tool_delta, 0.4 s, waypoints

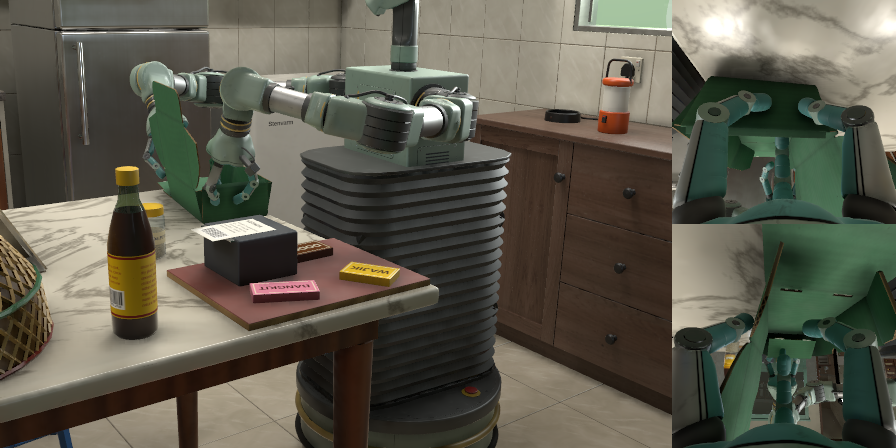R -341 377 1773, 38 74 -55, 92 -34 18, 56, tips 0 -45 147, 27 16 145, -27 15 144. L -221 396 1586, -20 93 30, -45 18 -88, 39, tips 0 27 145, 26 -9 144, -23 -17 145. Base. Camera 453, 1 27 96, 100 -2 0

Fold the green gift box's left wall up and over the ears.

R501500501500500500532t500493500i517510502m482510502 L500500501500500500517t500510501i507489502m490498501 B500500500
